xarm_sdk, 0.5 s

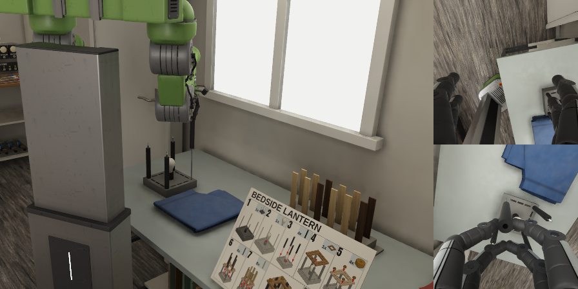R 576 -42 318, 1 0 -100, -99 12 -1, 12, tips 19 -14 146, 18 14 145, -18 5 145, -18 -4 145. L 470 423 339, 0 -1 -100, 75 -66 0, 126, tips 18 74 147, 18 -74 147, -18 -74 147, -18 74 147. Base. Camera -1012 -714 826, 89 30 -34, 34 -94 4
right.set_servo_cartesian([575.6, -41.8, 318.2, -179.3, -0.2, -97.2])
right.set_gripper_position(80)
right.move_thumb(18.6, -13.8, 145.7)
right.move_index(18.4, 14.1, 145.4)
right.move_middle(-18.4, 5.2, 145.2)
right.move_ring(-18.4, -4.3, 145.3)
left.set_servo_cartesian([469.5, 422.6, 339.0, 179.8, 0.4, 48.8])
left.set_gripper_position(850)
left.move_thumb(18.4, 74.0, 146.6)
left.move_index(18.4, -74.1, 146.5)
left.move_middle(-18.4, -74.1, 146.5)
left.move_ring(-18.4, 74.1, 146.5)
base.move(0.0, 0.0, 0.0)

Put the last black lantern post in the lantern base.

right.set_servo_cartesian([576.0, -41.3, 257.7, -179.3, -0.1, -97.2])
right.set_gripper_position(0)
right.move_thumb(18.6, 9.6, 133.9)
right.move_index(18.4, -19.2, 126.7)
right.move_middle(-18.4, -26.4, 123.8)
right.move_ring(-18.4, 27.5, 123.4)
left.set_servo_cartesian([469.8, 422.8, 338.8, 179.9, 0.4, 48.8])
